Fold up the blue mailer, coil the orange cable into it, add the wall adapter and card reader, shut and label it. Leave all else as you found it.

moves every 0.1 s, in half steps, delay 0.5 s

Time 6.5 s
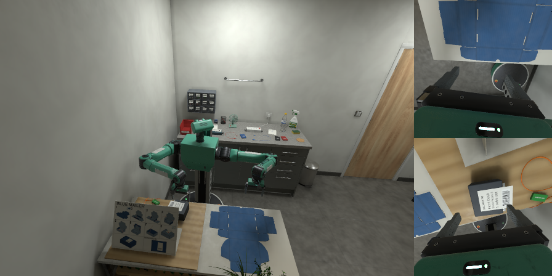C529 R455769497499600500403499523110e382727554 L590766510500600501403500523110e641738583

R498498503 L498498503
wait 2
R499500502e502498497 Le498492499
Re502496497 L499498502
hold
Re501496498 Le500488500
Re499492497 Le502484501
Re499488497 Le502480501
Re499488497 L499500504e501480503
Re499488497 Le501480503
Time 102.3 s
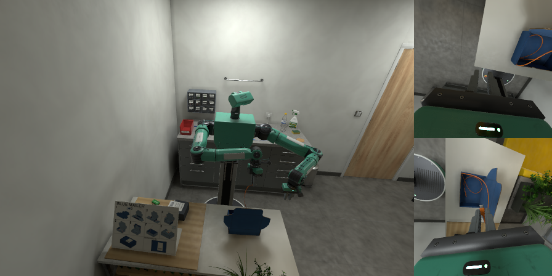C529 R572709476504596473526473407010e480676512 L639748483500600509400500506020e701699546

R451464465496510485500
R464476478498508489500
R477488487500508493500
R496506499501508498500
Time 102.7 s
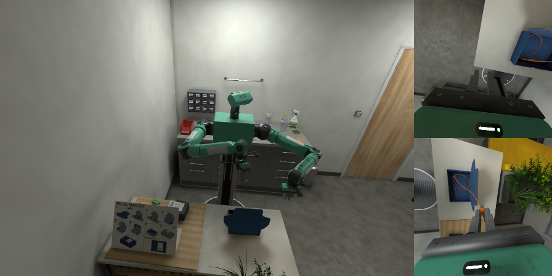C529 R553692462516593468514466407010e465673516 L638748483501600509400500506020e702699547

R510528507504508501500
R527558513509506504500
R540584520514506507500
R548608525513506509500
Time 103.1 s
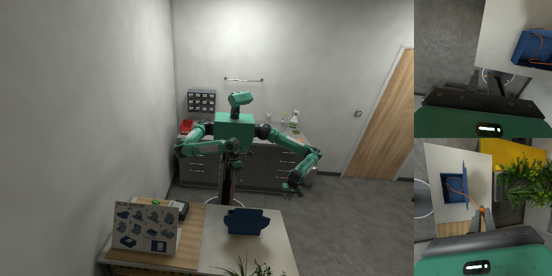C529 R546687456522591466506464407010e459673518 L639748483500600509400500506020e702699547

R553624529513506509500
R555636533514506507500
R555640537514506507500
R552642540513506506500
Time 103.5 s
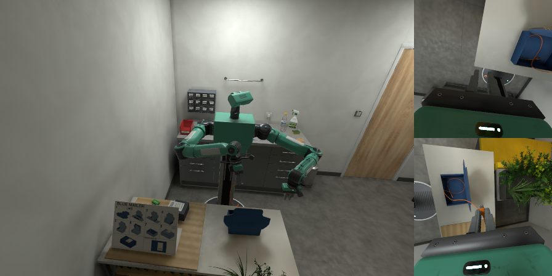C529 R551698458518594470502470405010e463677516 L639748483500600509400500506020e702699547

R546638543513504506500
R532628541512502503500
R521616543512500503500
R511600548511496502500
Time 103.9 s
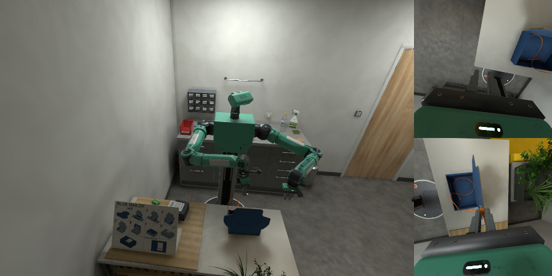C529 R563725464511597480499480402010e473689514 L639748483500600509400500506020e702699547

R505588554507492500500
R503582560506486499500
R501578563506482502500
R501576552506482502500
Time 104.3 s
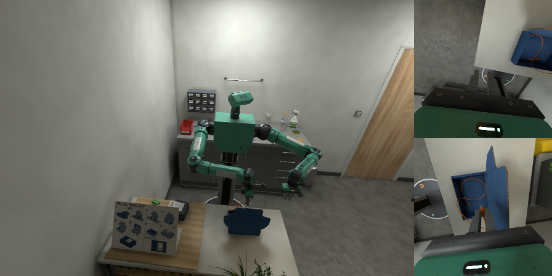C529 R571753472507599488498489401010e481703515 L639748483500600509400500506020e701699546

R503578538506482499500
R507578522505484496500
R512580508505486496500
R523580498506490494500
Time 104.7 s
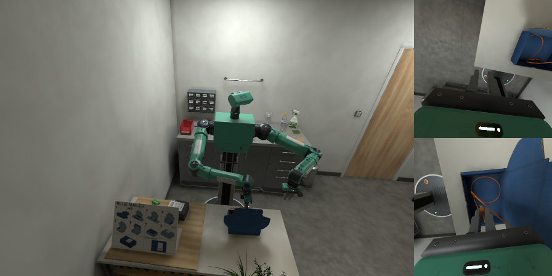C529 R572773485507600495508494401010e480713519 L639748483500600509400500506020e701699546

R535578495506490492500
R544580489505490489500
R543572486503492488500
R528546490
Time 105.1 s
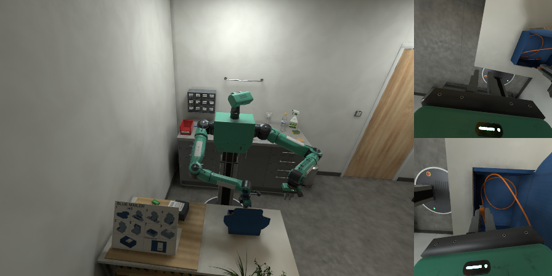C529 R574788488508600499518498402010e483722522 L639748483500600509400500506020e701699546

R511516498
hold
hold
hold
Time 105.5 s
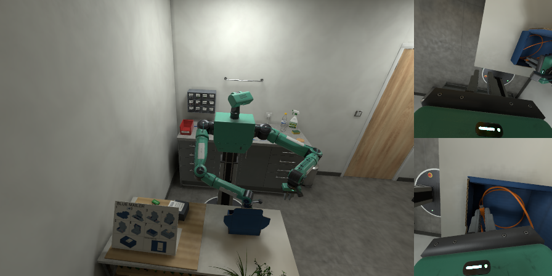C529 R583806485516599505525501403010e493729526 L639748483500600509400500506020e701699546

hold
R499496502
R499496502
R499496502
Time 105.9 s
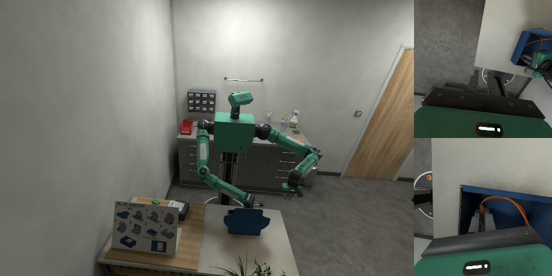C529 R583807485516599504525500403010e495731526 L639748483500600509400500506020e701699546

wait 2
R499498502498500499510
R499498502498500499508
R498498503500500500500
hold
R497482501499498502500
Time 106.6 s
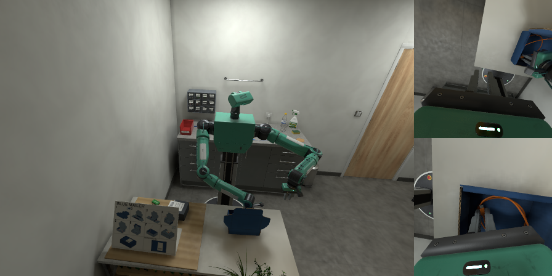C529 R584806485516599504525500403010e495730526 L639748483500600509400500506020e701699546

R497452498499496504500
R495414497496490509500
R492380497489482512500
R471356500485470514500
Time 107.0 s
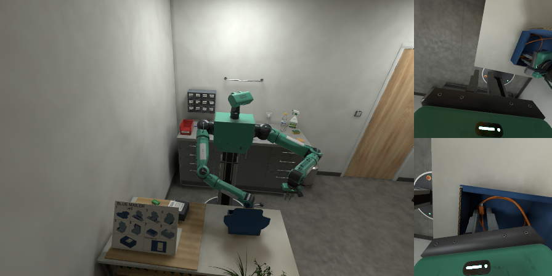C529 R584807485516599504525500403018e495730526 L639748483500600509400500506020e701699546

R441340506483456515500
R406348511483442515500e411398471
R379370515485430512500
R357402519488420511500
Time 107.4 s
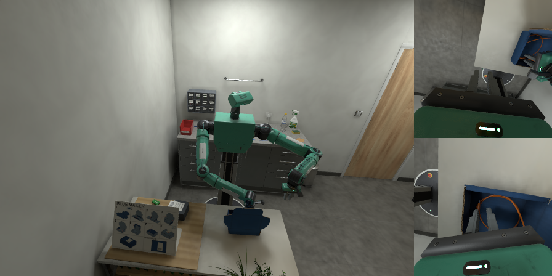C529 R583791484510599501532498405018e493722522 L639748483500600509400500506020e701699546

R340430522492412512500
R346456524496414509500
R365474522499424509500
R407488517500446507500
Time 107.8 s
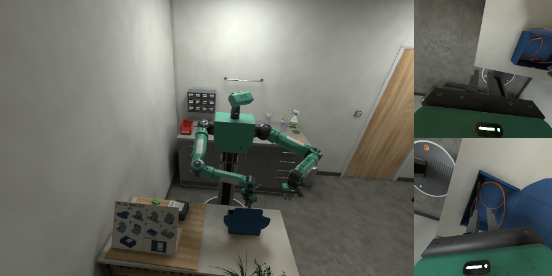C529 R566761485502600491566492425018e475703516 L639748483500600509400500506020e701699546

R456496509499474504500
R491500503
hold
hold
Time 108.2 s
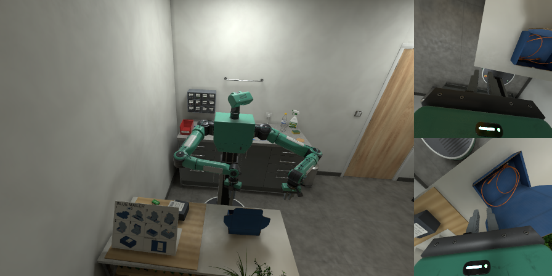C529 R539751489502599487595494469018e446692524 L638748483500600509400500506020e702699547

hold
R495498504
R495500504
R495500504
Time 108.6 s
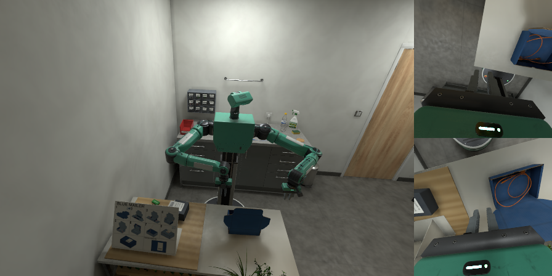C529 R531750490501599487599497486018e442691527 L639748483500600509400500506020e702699547

hold
hold
hold
R488500504501496503540 L478504504497500501516
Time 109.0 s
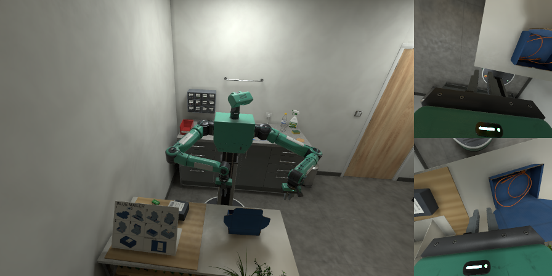C529 R530750490501599487599497486018e442691527 L639748483500600509400500506020e702699547

R469504506501492506540 L455510506496498499500
R441512509502486504532e463492523 L419522506491498499500e469522464
R416518511503480502500 L390530505488496499500e454530450
R393524512503472499500 L376534505487496501500
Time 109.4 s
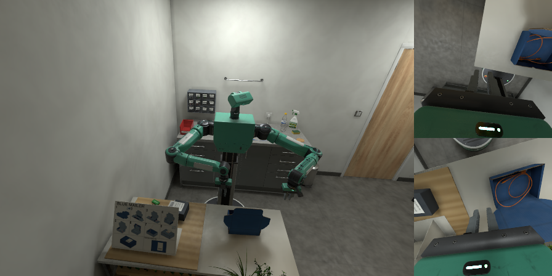C529 R530750490501599487599497485018e441691527 L639748483500600509400500506020e702699547

R377528514503468499500 L371534505487496501500
R371530516502468501500 L372534503490494500500
R371530516502466501500 L372536503490494500500
R372530515503466499500 L376534501490494500500
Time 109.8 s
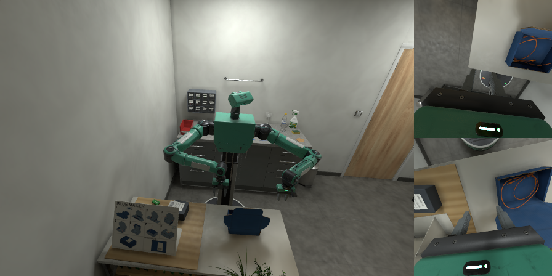C529 R517753492500599489600500497062e434690532 L621753484500600503400500504036e696703540

R370528514503466499500e441490583 L374534497490496500500e401538443
R372530515502466501500e449488579 L372532493490494500500e393532444
R375528514502466501500 L371528488493494500500
R373528516503468502500 L374530483493494500500
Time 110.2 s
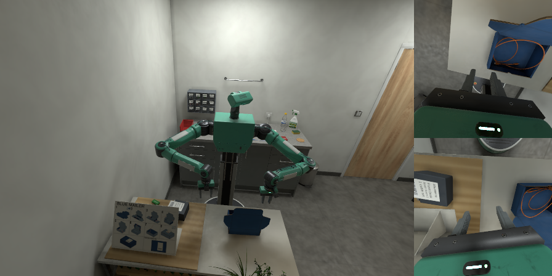C529 R494759494502600491598500518062e416690550 L598760484500600496400500500036e681713528

R372530515503468502500 L379536479493494500500
R375530514502466504500 L395548477492492502500
R375528514501466503500 L409558477490492500500
R376526515501466503500e486494542 L437554482493494500500e428516495
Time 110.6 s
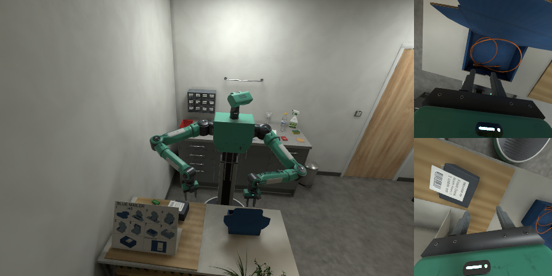C529 R464766497504600494590499544062e405688567 L568768481501599490400501496036e659720517

R377526514502466501500e490496532 L463540487494496501500
R375526514502466504500e493498524 L487520491
R377528514502466504500e496502517 L498508499
R376528515501466503500
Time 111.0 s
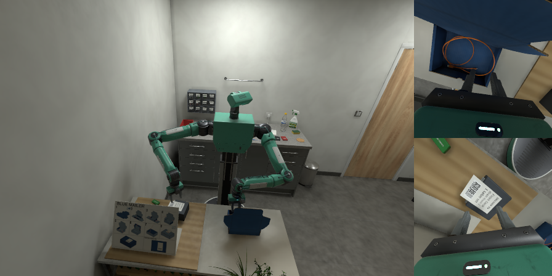C529 R440772499504600496579500562062e399688581 L548777477502599485400501491036e636727512

R375530514501466503500
R375528514501466503500
R376526515502466504500
R392522514499470504500
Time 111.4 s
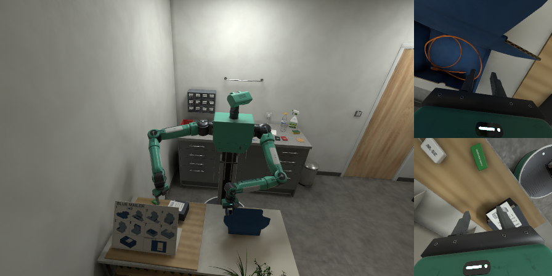C529 R414778501503600498562500579062e397687587 L543782475502599483401500489036e631728512

R411520510499474504500
R438512506501482503500
R461506505501488503500
R483500503
